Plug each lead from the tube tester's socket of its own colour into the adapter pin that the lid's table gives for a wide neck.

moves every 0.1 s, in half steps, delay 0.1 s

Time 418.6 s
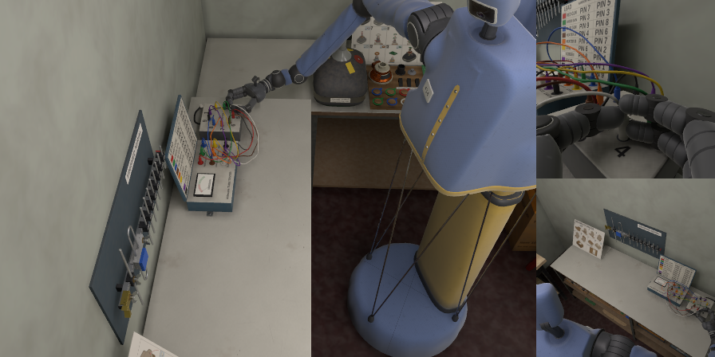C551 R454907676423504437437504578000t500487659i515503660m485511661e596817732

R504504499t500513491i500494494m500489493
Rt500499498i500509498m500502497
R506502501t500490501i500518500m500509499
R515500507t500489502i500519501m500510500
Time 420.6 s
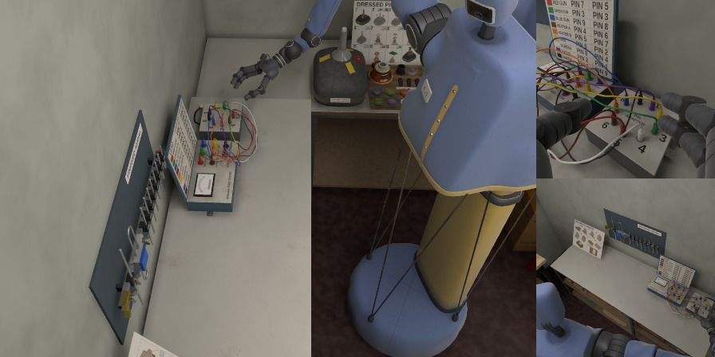C551 R469881676420538453451506587080t500448677i515550678m485551678e582751740

R516458474509516489500e537464508
R516462474507514490500e537476508
R514464478507512493500e535482507
R512472482e522492504
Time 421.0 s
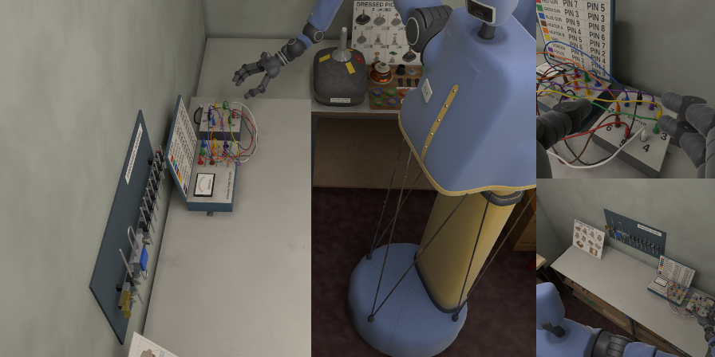C551 R471875672419544461459504591080t500448676i515550678m485551678e588745741

R508482487e511498502
hold
hold
hold
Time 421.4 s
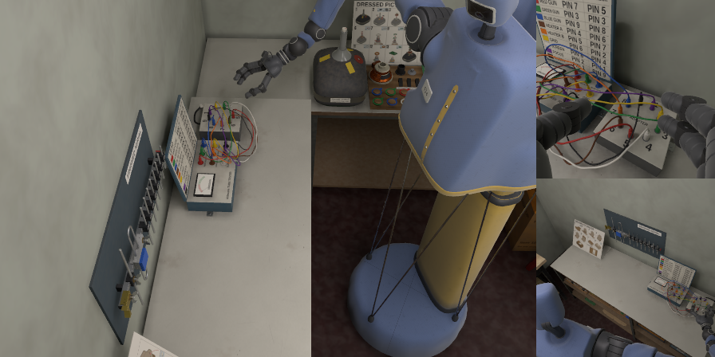C551 R472873670419546464461504592080t500448676i515550678m485551678e592743741

hold
hold
hold
hold
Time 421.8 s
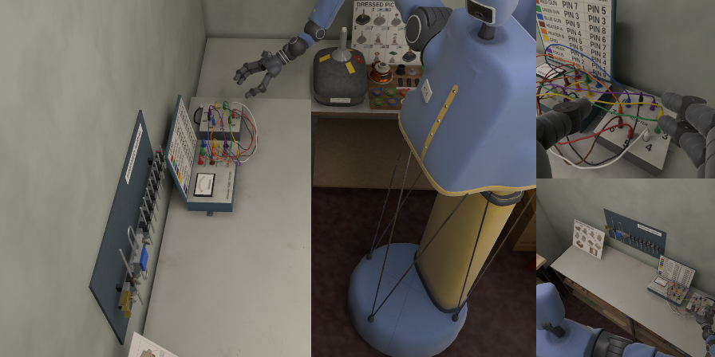C551 R472873670419546464461504592080t500448676i515550678m485551678e592743741

hold
hold
hold
hold
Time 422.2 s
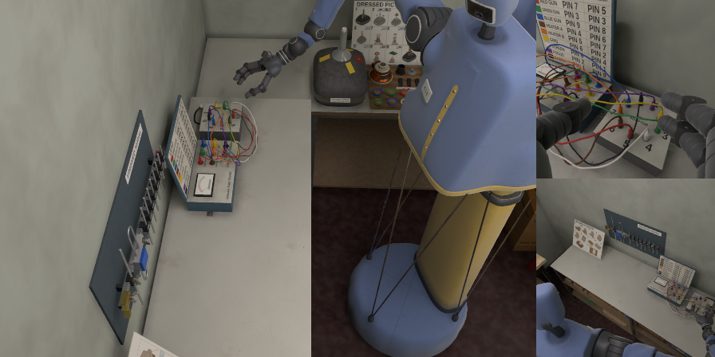C551 R472873670419546464461504592080t500448676i515550678m485551678e592743741

done
